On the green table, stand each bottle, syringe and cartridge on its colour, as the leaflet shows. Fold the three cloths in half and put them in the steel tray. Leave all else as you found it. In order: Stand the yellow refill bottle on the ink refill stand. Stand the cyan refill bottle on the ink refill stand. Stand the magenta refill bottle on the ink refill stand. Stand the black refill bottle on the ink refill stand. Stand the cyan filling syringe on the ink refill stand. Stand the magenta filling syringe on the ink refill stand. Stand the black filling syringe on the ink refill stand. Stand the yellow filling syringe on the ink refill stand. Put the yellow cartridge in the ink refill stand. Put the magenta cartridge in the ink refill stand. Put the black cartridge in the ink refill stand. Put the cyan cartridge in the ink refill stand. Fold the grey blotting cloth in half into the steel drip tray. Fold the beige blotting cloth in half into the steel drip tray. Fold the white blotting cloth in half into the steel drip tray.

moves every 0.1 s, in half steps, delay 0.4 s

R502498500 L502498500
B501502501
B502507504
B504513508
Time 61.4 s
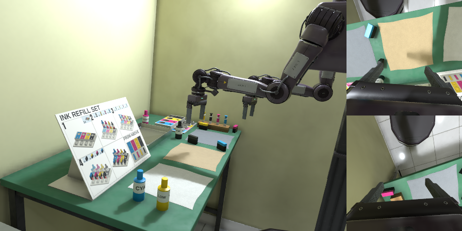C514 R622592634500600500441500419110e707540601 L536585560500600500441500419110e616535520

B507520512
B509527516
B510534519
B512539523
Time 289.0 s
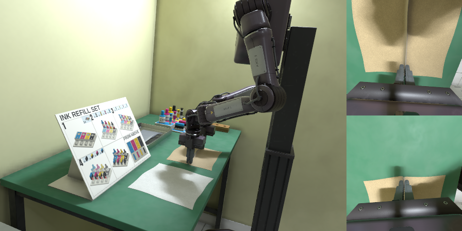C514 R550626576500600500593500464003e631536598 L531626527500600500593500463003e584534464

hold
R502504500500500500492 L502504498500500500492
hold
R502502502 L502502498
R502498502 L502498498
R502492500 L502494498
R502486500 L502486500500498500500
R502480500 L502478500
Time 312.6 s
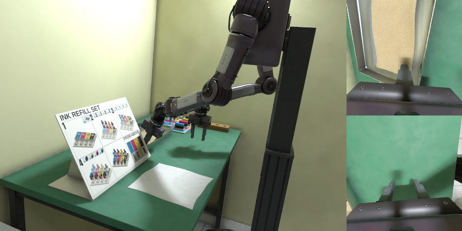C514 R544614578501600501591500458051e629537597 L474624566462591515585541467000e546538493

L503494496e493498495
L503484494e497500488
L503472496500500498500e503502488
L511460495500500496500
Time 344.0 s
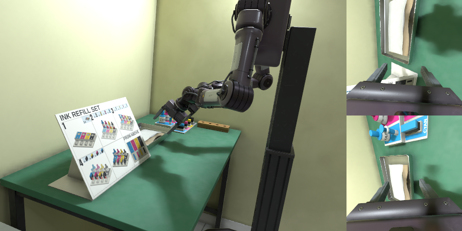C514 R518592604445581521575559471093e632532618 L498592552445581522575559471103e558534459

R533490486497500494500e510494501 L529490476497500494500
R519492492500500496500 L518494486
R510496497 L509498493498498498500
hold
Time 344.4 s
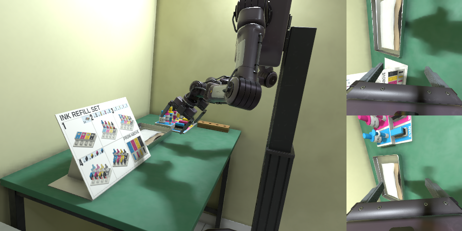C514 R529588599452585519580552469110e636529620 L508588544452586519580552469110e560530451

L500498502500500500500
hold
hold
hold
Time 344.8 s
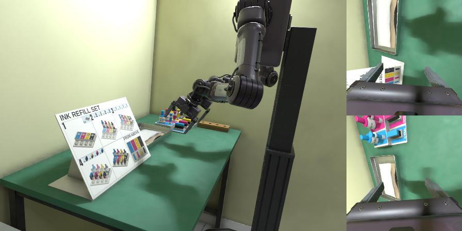C514 R532587598453586519581550469110e637529621 L510587542453587518581550469110e560529450

hold
hold
hold
hold
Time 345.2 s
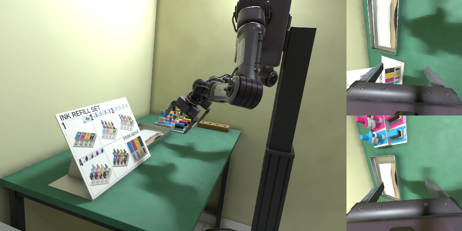C514 R532587598453586519581550469110e637529621 L511587542453586518581550469110e560529450

hold
hold
hold
hold
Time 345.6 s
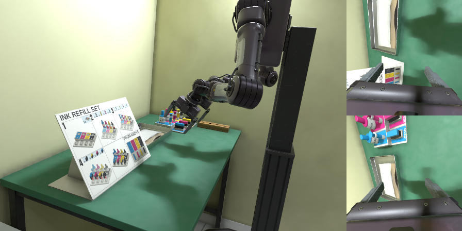C514 R532587598453586519581550469110e637529621 L510587542453586518581550469110e560529450

done
